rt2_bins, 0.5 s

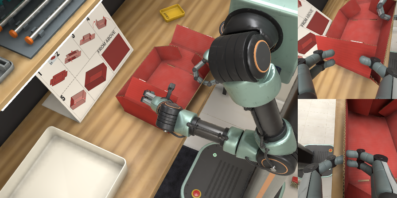R 254 -86 53, 17 67 -72, 98 -2 22, 0, tips 0 -11 129, 12 4 130, -12 5 130. L 334 102 138, 45 -58 -68, -89 -26 -37, 52, tips 0 34 132, 12 -35 134, -12 -34 134. Base. Camera -25 732 1202, 31 -48 -82, -88 -47 -5

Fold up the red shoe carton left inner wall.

0 128 128 128 128 128 128 255 128 128 128 128 128 128 128 128 128 129 136 135 140 128 128 146 128 129 129 128 128 128 128 128 128 128 128 128
